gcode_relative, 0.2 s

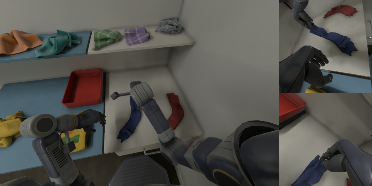R 472 -52 875, 12 -1 -99, 99 -2 12, 0, tips 15 43 125, 22 53 126, 2 49 126, -12 47 121, -27 49 109. L 330 152 852, 1 -2 -100, -57 82 -2, 31, tips 15 -24 124, 21 -70 125, 4 -70 125, -12 -71 122, -28 -73 109. Base. Head -10 52. Camera 111 -17 1365, 60 -10 -79, -17 -98 0

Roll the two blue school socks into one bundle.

T1 G91 G1 X-14.1 Y0.3 Z23.2 A-0.1 B-3.6 C0.0 S0.0
T2 G91 G1 X0.0 Y0.0 Z0.0 A0.0 B0.0 C0.0 S31.3
